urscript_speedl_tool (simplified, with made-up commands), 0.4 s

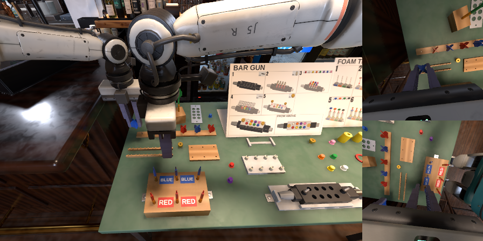R -36 317 225, 0 100 0, 5 0 -100, 20. L -169 382 386, 0 100 1, 100 0 3, 24. Base. Camera 1350, 0 69 72, 100 0 0

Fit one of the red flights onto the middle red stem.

right: speedl(in_tool([0.166, -0.073, -0.005, 0.00, 0.01, -1.69]), a=5)
right: rq_move(214)
left: speedl(in_tool([-0.156, 0.029, -0.131, 0.00, 0.00, 0.00]), a=5)
left: rq_move(255)
set_base([0.000, 0.000, 0.000])
